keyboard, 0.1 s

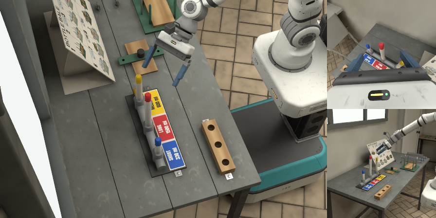R 11 1332 960, -45 65 -61, -80 0 59, 107. Base. Camera 1617, 1 85 53, 100 -1 0

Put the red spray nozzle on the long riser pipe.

> d6 r6 w7 z3
